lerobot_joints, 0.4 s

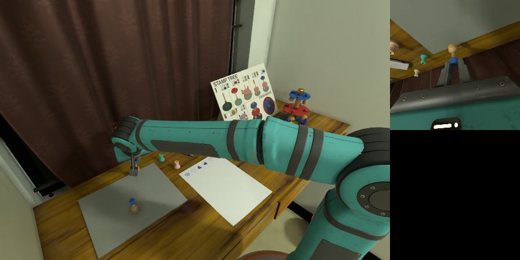R joints -11 -7 110 -23 53 47, 675 51 95, 48 -22 -85, 43 90 0, 17. Camera 119 359 617, 52 -64 -56, -79 -61 -4
{"j1.pos": -11.2, "j2.pos": -7.1, "j3.pos": 110.1, "j4.pos": -23.2, "j5.pos": 52.8, "j6.pos": 46.8, "grip.pos": 16}

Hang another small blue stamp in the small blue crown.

{"j1.pos": -2.1, "j2.pos": -12.8, "j3.pos": 112.8, "j4.pos": -22.8, "j5.pos": 55.4, "j6.pos": 45.9, "grip.pos": 0}
